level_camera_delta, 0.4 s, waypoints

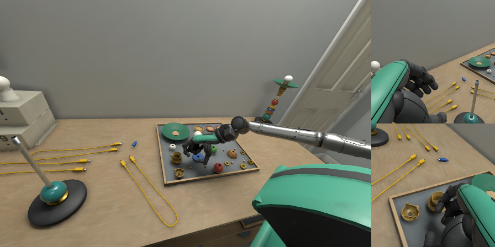R 91 404 352, -21 92 -34, -86 0 51, 20, tips 16 23 106, 17 71 108, 7 43 74, -10 40 66, -21 39 60. L -458 148 125, 58 79 21, -1 26 -97, 39, tips 15 -20 124, 21 -74 125, 4 -74 125, -12 -75 122, -27 -77 109. Base. Head -41 24. Camera 474, 8 55 83, 99 -15 0

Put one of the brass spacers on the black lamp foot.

R656517550499483501499t500501500i500500500m500500500r499500500l500500500 L500500500500500500499t500500500i500501500m500500500r500500500l500500500 B500500500
